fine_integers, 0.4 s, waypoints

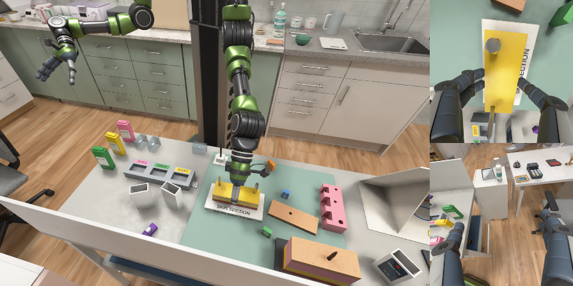R 581 -288 256, 77 28 -58, 34 -94 0, 126, tips 0 -75 146, 12 74 147, -12 74 147. L 502 523 71, 0 0 -100, 93 36 0, 53, tips 0 35 145, 12 -35 147, -12 -35 147. Base. Camera 850 680 660, -58 -41 -70, -58 82 0
58093,-28783,25620,-26165,-4620,-13544,12610,0,-7487,14558,1151,7367,14673,-1151,7366,14673,50241,52304,7129,17795,25872,25,5272,0,3522,14531,1152,-3468,14685,-1151,-3453,14685,0,0,0

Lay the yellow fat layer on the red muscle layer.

58111,-28787,25611,-26162,-4621,-13551,12610,0,-7483,14560,1152,7360,14675,-1151,7360,14675,48697,52390,9333,19683,25055,735,7243,0,4880,14522,1152,-4700,14681,-1152,-4687,14681,-1,-5,-2
